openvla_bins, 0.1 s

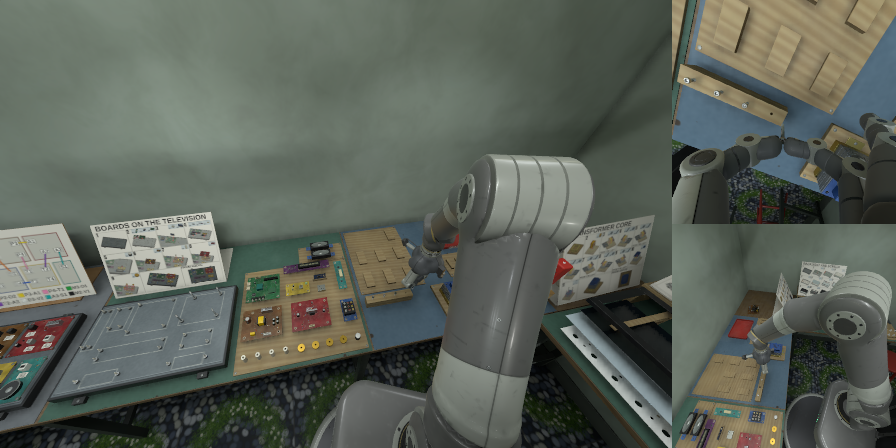R 297 214 829, 0 73 68, 83 -38 40, 1, tips 0 -15 158, 30 101 173, 0 10 160, -30 101 174. Base. Camera 824, 0 -73 -68

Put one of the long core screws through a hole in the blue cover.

139 124 126 128 141 140 0 128 128 128 128 128 128 128 128 128 128 128 128 128 128 128
